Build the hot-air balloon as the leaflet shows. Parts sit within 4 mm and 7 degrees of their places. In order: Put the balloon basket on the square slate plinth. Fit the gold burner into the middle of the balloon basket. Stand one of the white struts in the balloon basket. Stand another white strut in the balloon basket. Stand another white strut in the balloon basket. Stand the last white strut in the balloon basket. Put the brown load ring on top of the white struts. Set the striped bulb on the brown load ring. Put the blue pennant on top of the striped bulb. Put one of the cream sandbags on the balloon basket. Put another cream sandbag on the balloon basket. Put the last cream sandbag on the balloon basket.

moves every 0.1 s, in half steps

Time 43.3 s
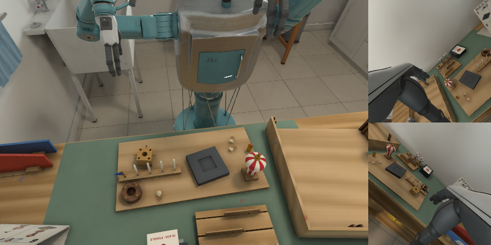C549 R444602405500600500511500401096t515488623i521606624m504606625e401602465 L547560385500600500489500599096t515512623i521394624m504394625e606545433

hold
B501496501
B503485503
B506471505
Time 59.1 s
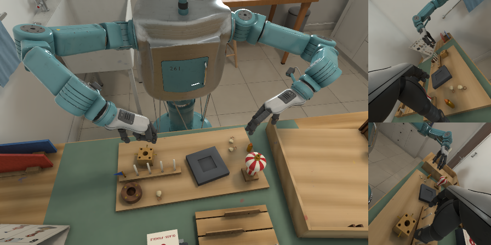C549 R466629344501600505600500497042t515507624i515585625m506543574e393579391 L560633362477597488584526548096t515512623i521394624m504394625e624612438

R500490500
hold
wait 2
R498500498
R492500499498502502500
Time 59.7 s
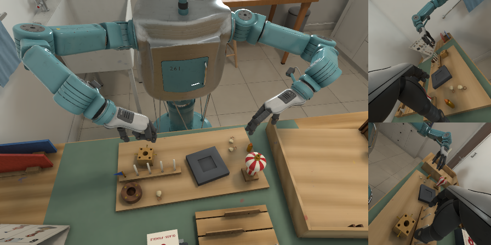C549 R466628344500600505600500497042t515507624i515585625m506543574e393579391 L560633362477597488584526548096t515512623i521394624m504394625e624612438

R482498498499506504500
R467494496499510506500
R453492496497514510500
R439492498496518513500
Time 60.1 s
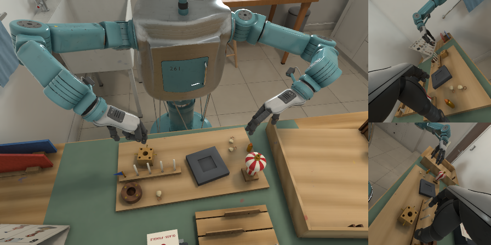C549 R458627343495600503599506489042t515507624i515585625m506543574e390577394 L560633362477597488584526548096t515512623i521394624m504394625e624612438

R427488499496522513500e467482541
R415488501496526515500
R410488504496530515500
R404492508496532513500e457500554
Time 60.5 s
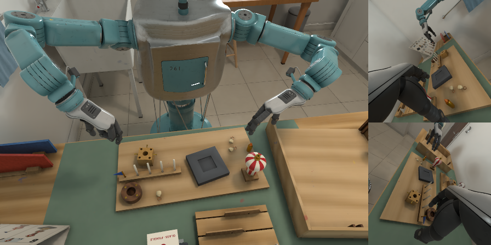C549 R439624344486599502594514469042t515507624i515585625m506543574e382575404 L560633362477597488584526548096t515512623i521394624m504394625e624612438

R401494515498534512500e455504560
R404498521497538510500e457512560
R410504524497538506500e457524560
R419512525499538504500e459534558
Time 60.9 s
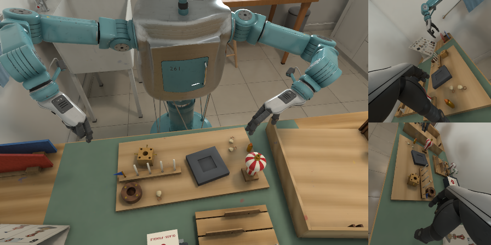C549 R419625348481598504581518444042t515507624i515585625m506543574e372578417 L560633362477597488584526547096t515512623i521394624m504394625e624612438

R431518527498538502500e464544551
R447524525498536498500e468552549
R465530523497532494500e475562538
R484532516497528492500e481572525
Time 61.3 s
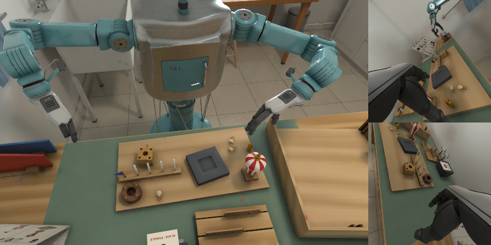C549 R409630354485599507565515425042t515507624i515585625m506543574e365590427 L560633362477597488584526548096t515512623i521394624m504394625e624612438

R504530512497526490500e489574509
R519528504497522490500e496568503
R534524498495518491500e503566490 Le500506498
R550518494492514489500e509568479
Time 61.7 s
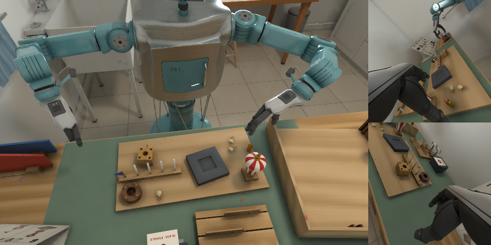C549 R414636354494600506553508416042t515507624i515585625m506543574e364605428 L560633362477597488584526548096t515512623i521394624m504394625e624613438

R565506489488510487500e516568470
R569502489489506489500e521558461
R571494487489504489500e523544459
R573488486487504490500e527536456
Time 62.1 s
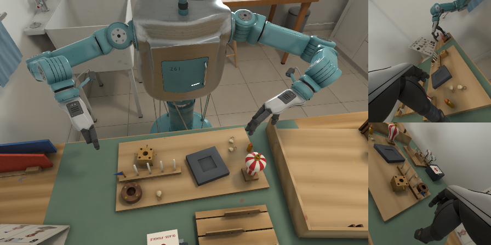C549 R429636351502600497549497413042t515507624i515585625m506543574e368618420 L560633362477597488584526548096t515512623i521394624m504394625e624613438

R571480491487502492500e527528456
R568478493487500492500e527520458
R560478494487498494500e525516462
R552478497489498493500e522510467
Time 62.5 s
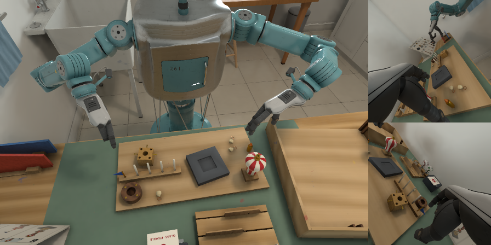C549 R443631349507599488549486414042t515507624i515585625m506543574e374623411 L560633362477597488584526548096t515512623i521394624m504394625e624613438

R544480498491498495500e518506471
R534484500494498497500e515502478
R522488501494500497500
R512494500
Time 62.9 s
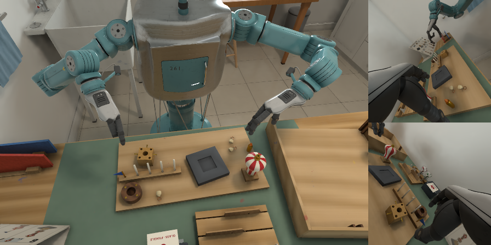C549 R450628349510598483549480415042t515507624i515585625m506543574e377623406 L560633362477597488584526548096t515512623i521394624m504394625e624612438

hold
hold
hold
R500494500502492500500
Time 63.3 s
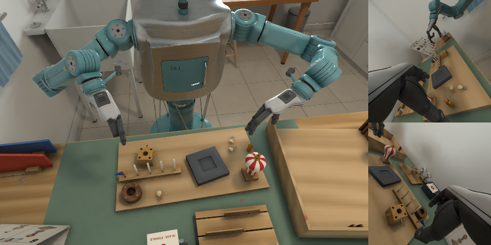C549 R450628349510598483549480415042t515507624i515585625m506543574e378624406 L560633362477597488584526548096t515512623i521394624m504394625e624613438

R504488497502484502500
R511498494504474503500
R519514493504468503500
R523522493504466503500
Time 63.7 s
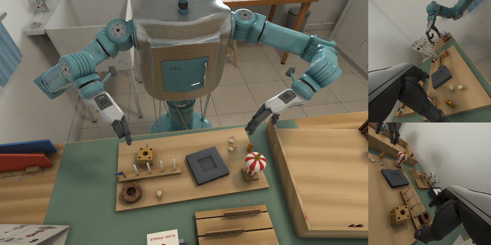C549 R453628348511599488565484426042t515507624i515585625m506543574e380624403 L560633362477597488584526548096t515512623i521394624m504394625e624613438

R523524493504466503500
R523526493505466505500
R521526493505466505500
R521526493505464505500
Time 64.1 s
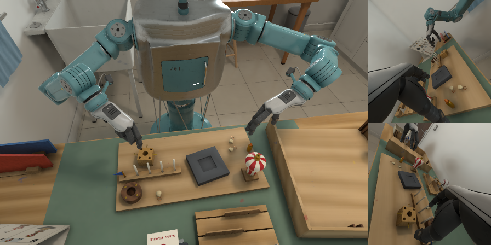C549 R458634347509599494583489445042t515507624i515585625m506543574e384627399 L560633362477597488584526548096t515512623i521394624m504394625e624613438

R521524493503464506500
R523526493503466506500
R523526493503466506500
R523526493503466506500
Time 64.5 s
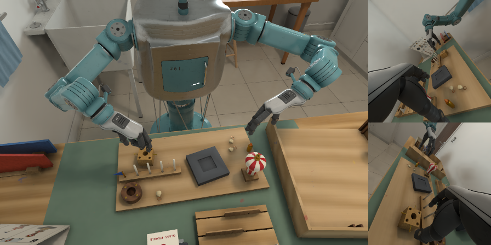C549 R462639346506600498594494468042t515507624i515585625m506543574e391629394 L560633362477597488584526548096t515512623i521394624m504394625e624612438

R521524493501466508500
R517522494501468506500
R514524496501472506500
R508520499501478504500
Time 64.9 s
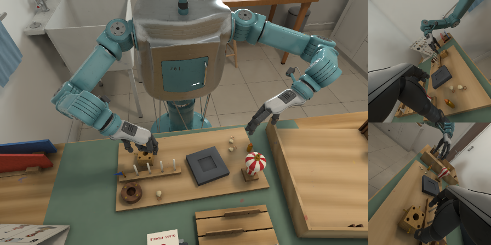C549 R466645345502600500599498490042t515507624i515585625m506543574e397630390 L560633362477597488584526548096t515512623i521394624m504394625e624612438

R504516499501484504500
R502512500500488502500
R500508498500492502500
hold
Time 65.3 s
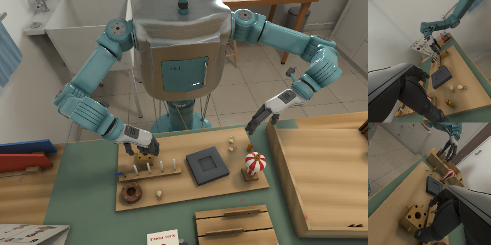C549 R466647344500600500600500498042t515507624i515585625m506543574e399630388 L560633362477597488584526548096t515512623i521394624m504394625e624613438

R500500500
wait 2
R500512500
R500524500
R500532500
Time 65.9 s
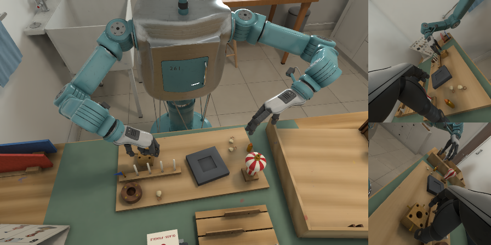C549 R466648344500600501600500498042t515507624i515585625m506543574e399632389 L560633362477597488584526548096t515512623i521394624m504394625e624613438

R500530500498502500500
R500524500
R500518500
R500510500
